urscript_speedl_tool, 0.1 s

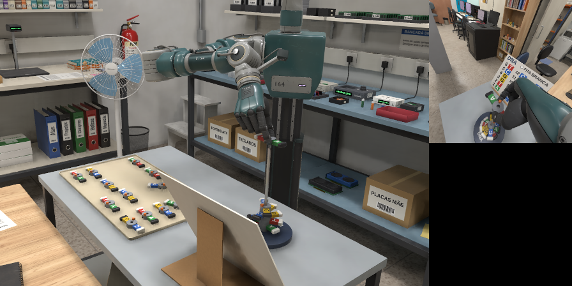R 141 332 1002, 40 91 -13, -30 0 -95, 13, tips 16 27 124, 16 66 125, 6 45 63, -10 42 56, -22 41 51. Base. Camera 1457, 1 33 94, 100 -2 0

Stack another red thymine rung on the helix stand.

speedl(in_tool([-0.042, -0.002, 0.090, 0.00, 0.00, 0.00]), a=5)
rq_move(255)
set_thumb([0.000, 0.000, 0.000])
set_index([0.000, 0.000, 0.000])
set_middle([0.000, 0.000, 0.000])
set_ring([0.000, 0.000, 0.000])
set_little([0.000, 0.000, 0.000])
set_base([0.000, 0.000, 0.00])
